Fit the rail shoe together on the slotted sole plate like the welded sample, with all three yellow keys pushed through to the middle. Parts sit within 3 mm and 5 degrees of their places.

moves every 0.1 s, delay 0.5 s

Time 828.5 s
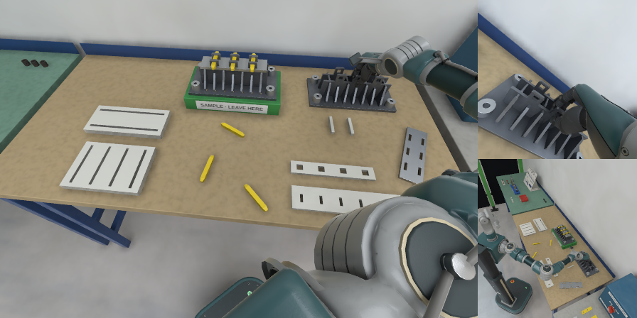C556 R596617407503598519511481598001t515539624i523554626m507555625r490543556l478542551e608557294 E465556

hold
hold
R499499499t503519492i498489495m499493497
Rt501509497i499495498m500497499
Rt500499500i500501500m500501500
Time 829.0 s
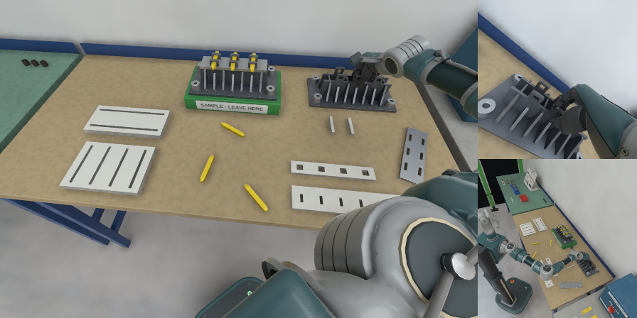C556 R596617407503598518511481598001t515539624i523554626m507555625r490543556l478542551e608557294 E465556

hold
R499499498t500498500i500502500m500502500
Rt500498500i500502500m500503500
Rt500497500i499504500m500505500
Rt500497500i500505500m500506500r500498504l501498503
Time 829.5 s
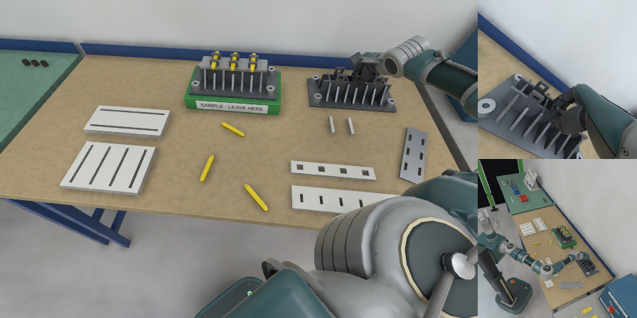C556 R596617407503598519511481598003t515537625i524555626m507555625r490543556l478542551e608557294 E465556

Ri500503500m500507501r500499504l500499503
Rm500507501r500498507l501498505
Rm500507501l500499503
R499498500r500500504
R499494501m500507502r500500502l500500502
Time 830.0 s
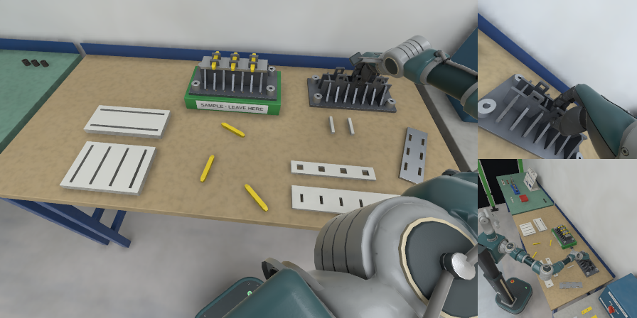C556 R596616407503598519511481598009t514534625i523558626m507557624r490543556l478542551e609557294 E465556

R499487501m500507503r500500502
R499480500499500500500m500507503
R499480500496501501500r500500502l501500502
R499484500491501501500m500501501
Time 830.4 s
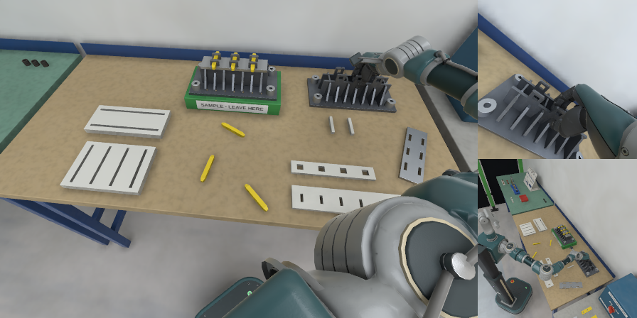C556 R596616407503598519511481598012t514533625i523561626m506559624r490540563l478540556e609557294 E465556

R499490501489500502500m500496499
R499493501490500502500m500495499
R499495500492500502500m500496499
R499496499494500501500
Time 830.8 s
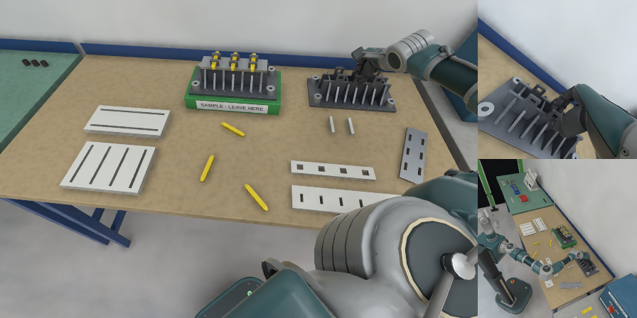C556 R596611407503598518511481598015t514533625i523561626m506566626r490541565l478540558e609557294 E465556

hold
R500499498499500500500
hold
hold
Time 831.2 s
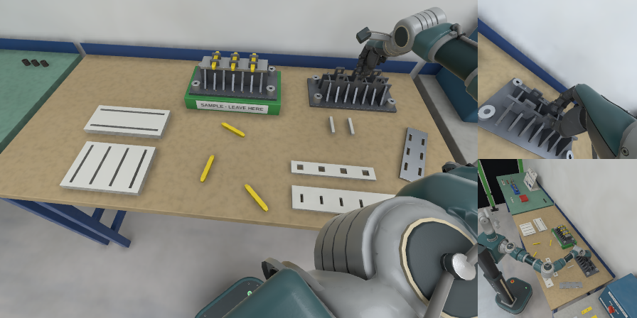C556 R596607407501600504512495599014t514533625i523561626m506563626r490541566l479539560e606555299 E465556

hold
hold
hold
hold
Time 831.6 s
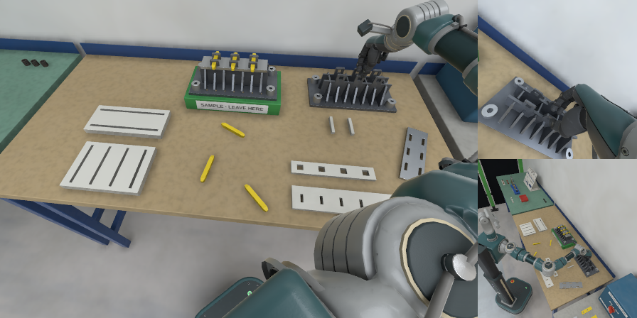C556 R596607407500600500511500599013t514533625i523561626m506561626r490541566l479539560e605555300 E465556

R500499499
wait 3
Ri500501500
Rt500493501i500509502m500495497
Rt500479503i498525503m499484481
Rt500465500i495536500m499480462
Rt501463497i492534496m498489458
Rm501498470
Ri496512496m501502489
Rm501501495
